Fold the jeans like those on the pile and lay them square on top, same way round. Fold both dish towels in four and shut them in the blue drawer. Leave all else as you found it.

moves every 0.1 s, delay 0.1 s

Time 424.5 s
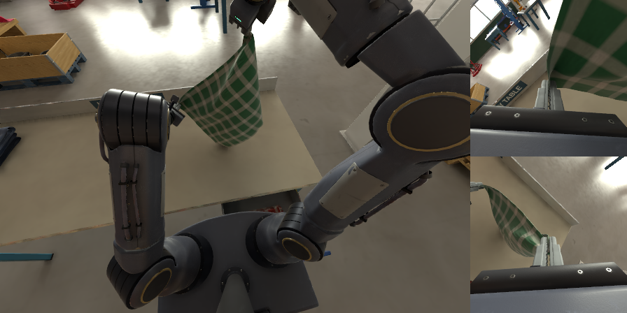C558 R508543383492574566557448564004e556529287 L433623403502540592574561472002e460546299 E488557

hold
hold
hold
hold
hold
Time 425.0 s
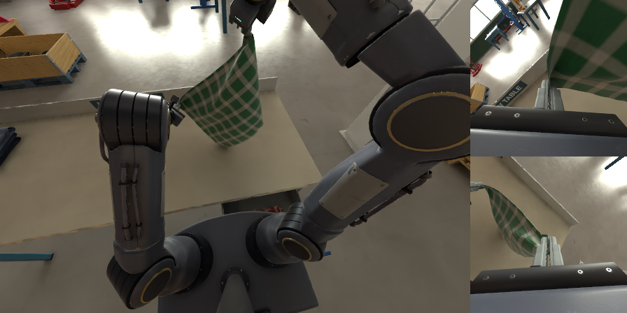C558 R508543383492574566557448564004e556529287 L433623403502540592574561472002e460546299 E488557

hold
hold
R500501501499503503500 L496498504499499504500
R499503504499506506500 L491496511498497508500
R499506508498510509500 L486494517497496513500
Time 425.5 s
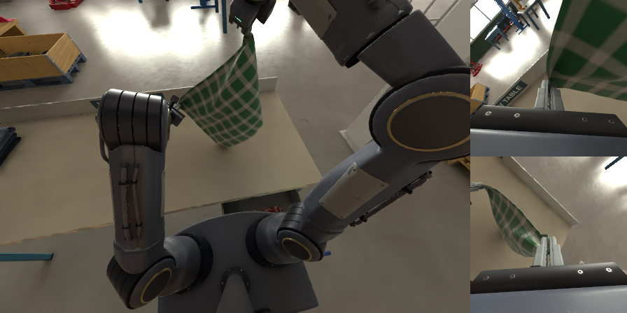C558 R508543384492575566560451563004e556529288 L432623405500541591572564472002e461547300 E488557

R499508509497512511500 L483492519496495516500
R500510510497514512500 L483490518495494517500
R500510510498514511500 L483488516496494517500
R499511510498514512500 L483488513496494515500
R499511511497514512500 L483488511495495513500
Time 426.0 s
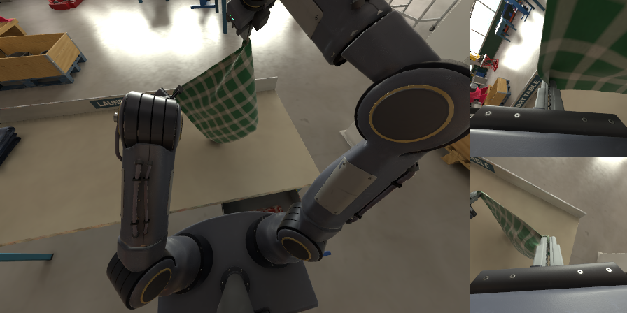C558 R507548389492576564580467549004e553530291 L423618414480545587554579472002e465551303 E488557

R500512511497514512500 L484488508495495511500
R500513511497515512500e490501507 L484486506495495511500
R501513510497515512500 L487486502495495509500
R502512510497515511500 L488487500495496507500
R503512510498515511500 L489488499495497506500
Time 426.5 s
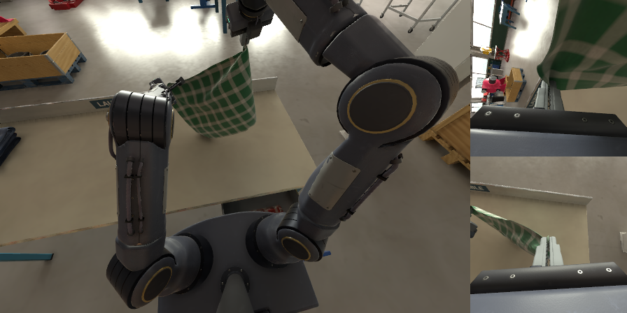C558 R508555396492578562596488527003e549531294 L416612417464548580542585468002e457549303 E488557

R503513510498515511500 L490488498494497506500
R503513509497514511500 L491488497494498504500
R504514508497515511500 L492488496493498503500
R505514508497515511500 L492488495493499503500
R506513508498515511500 L494489493493500503500
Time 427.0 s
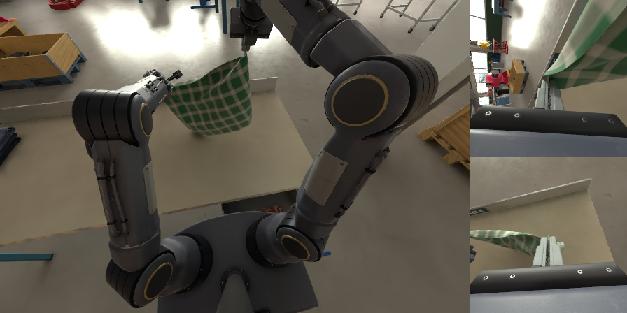C558 R509562401493580560600508500003e547532297 L411607417457553573537584460002e447547301 E488557

R507512507498515511500 L495489492492500502500
R507513506497515511500 L497490491492501501500
R508513507497515511500 L498490491491502500500
R508513507497516511500 L500491490491503499500
R510513506497516511500 L501490490491503499500
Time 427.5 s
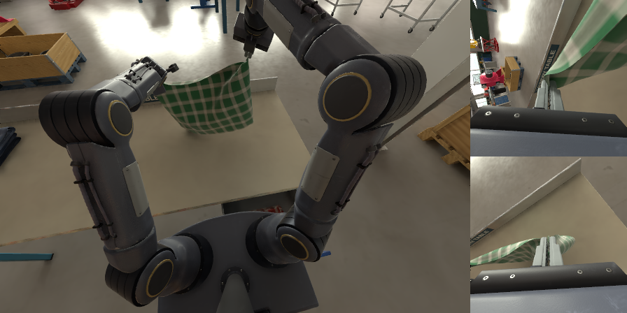C558 R513569406493581558593527473003e546533300 L409602413457562565534578448002e440545298 E488557

R511513505497516511500 L501490489491504498500
R511512505498516510500 L504490489491506498500
R511511504498515510500 L505490489491507497500
R512511504498515510500 L507491489491507497500
R513511504497516510500 L507489488491508497500
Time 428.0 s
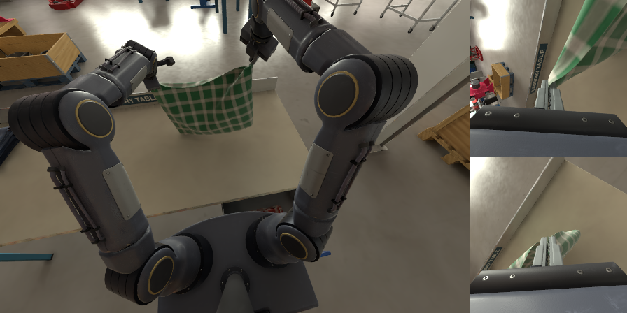C558 R518576409493583555575541448003e546534302 L411597408465574558531567433002e433544296 E488557

R513511503497516510500 L510489488492509497500
R513510503497516510500 L510489489493510496500
R514510502498516510500 L511489490494511496500
R514509502498516510500 L511489490494511496500
R514508502498516510500 L511490491495510496500
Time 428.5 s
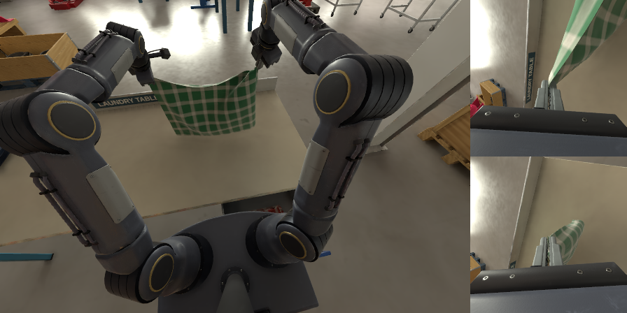C558 R525582411494585553548549427003e547535304 L416592403480583552522556420002e428544293 E488557

R514507502497516510500 L511490492497509497500
R515507502497516509500 L510491494498508497500
R514506501497516509500 L509492494498507497500
R511505501498513507500 L507494496498506498500
R507503500499509505500 L504495497499504499500
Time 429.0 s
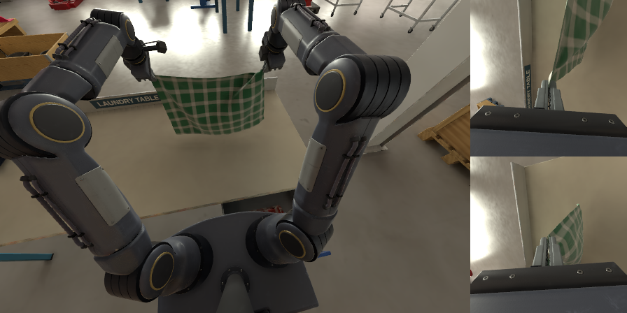C558 R532586413494586550517550415003e547536306 L421588400492586550513551415002e426544292 E488557

R504501499 L503498498500502499500
R502500499500502501500
L500499499
R500499499
hold
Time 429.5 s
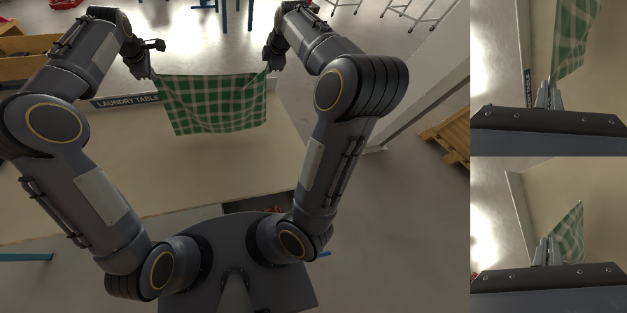C558 R534587413494587550510550414003e547536306 L422587400494586550511550414002e426544292 E488557

hold
hold
hold
hold
hold
